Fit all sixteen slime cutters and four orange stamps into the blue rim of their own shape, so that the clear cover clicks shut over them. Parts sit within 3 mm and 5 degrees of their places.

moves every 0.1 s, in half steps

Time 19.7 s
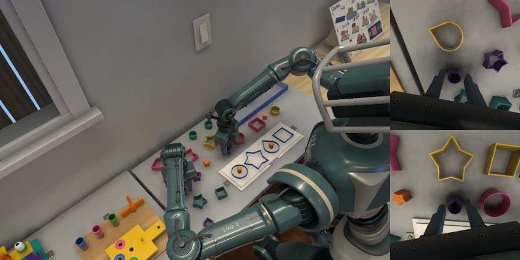C546 R506736446500600500551500586040e572653469 L463736401500600500595500532039e473689327

hold
hold
hold
hold
L500500500500500500496
R500500500500500500496
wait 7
R500490500 L500490500
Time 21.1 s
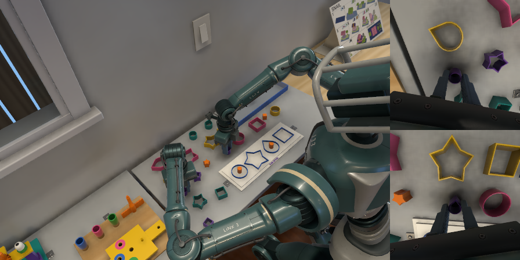C546 R506736446500600500551500586026e572653469 L463736401500600500595500532026e473689327

R500478500 L500478500
R500458500 L502458500
R508444501 L508444503
R536448501 L536446515
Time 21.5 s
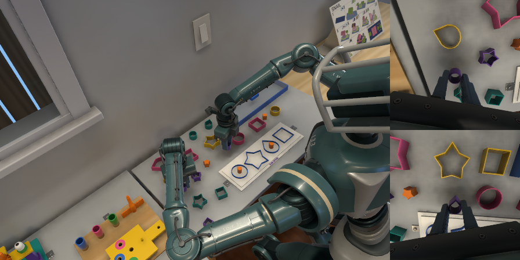C546 R507728446500600500551500586026e575649469 L463727401500600500595500532026e472687328

R570462501 L569462525
R591478501 L587480529e490496533
R599492501 L595492532e490498545
R601500501 L596498535e489504553
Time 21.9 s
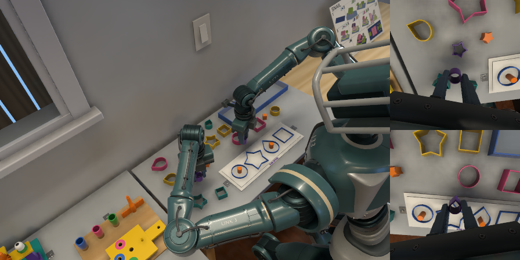C546 R525722446500600500551500586026e588638476 L481722407499600500595501532026e470687336

R599502501 L596502535
R595508500 L595502532
R583508500e555476515 L595500532e495488572
R560512502e537484509 L589504530e499484572
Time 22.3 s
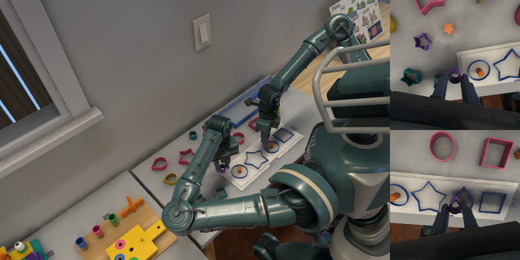C546 R545724447500600500551500586026e602633480 L502722415499600500595501532026e469687351

R536510501 L579508526e502496567
R516506500 L556512519
L535510512
L515506506
